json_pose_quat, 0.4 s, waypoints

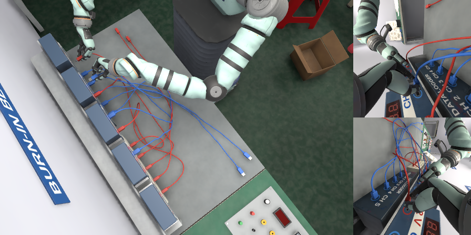R 615 -100 162, 74 5 -67, -7 100 0, 2, tips 13 29 104, 13 50 105, 6 38 53. L 611 4 164, 74 -7 -66, 6 100 -4, 4, tips 12 -28 104, 13 -50 105, 6 -38 53. Base. Camera 607 510 1094, -16 -20 -97, -81 58 1
{"right": {"position": [0.615, -0.100, 0.162], "rotation": [0.405, -0.034, 0.914, 0.014], "gripper": 0.002, "thumb": [0.013, 0.029, 0.104], "index": [0.013, 0.050, 0.105], "middle": [0.006, 0.038, 0.053]}, "left": {"position": [0.611, 0.004, 0.164], "rotation": [0.408, 0.017, 0.912, -0.029], "gripper": 0.004, "thumb": [0.012, -0.028, 0.104], "index": [0.013, -0.050, 0.105], "middle": [0.006, -0.038, 0.053]}, "base": [0.000, 0.000, 0.000]}

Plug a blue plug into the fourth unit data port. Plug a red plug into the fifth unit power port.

{"right": {"position": [0.620, -0.100, 0.161], "rotation": [0.407, -0.032, 0.913, 0.014], "gripper": 0.001, "thumb": [0.014, 0.038, 0.102], "index": [0.014, 0.042, 0.102]}, "left": {"position": [0.618, 0.003, 0.162], "rotation": [0.409, 0.015, 0.912, -0.030], "gripper": 0.000, "thumb": [0.013, -0.037, 0.101], "index": [0.014, -0.042, 0.102]}}
